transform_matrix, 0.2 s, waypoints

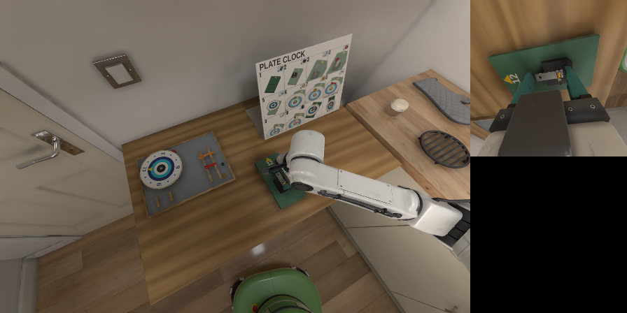R 653 -19 38, 0 0 -100, -96 -26 0, 63. Base. Head -10 64. Camera 503 184 597, 43 -8 -90, -17 -98 0
matrix: 0.264 -0.965 0.000 0.653 -0.965 -0.264 -0.001 -0.019 0.001 0.001 -1.000 0.038; gripper: 0.063
base: 0.000 0.000 0.000
head: -0.175 1.119

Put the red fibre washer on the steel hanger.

matrix: 0.264 -0.964 0.001 0.654 -0.964 -0.264 -0.002 -0.019 0.003 -0.001 -1.000 0.047; gripper: 0.069
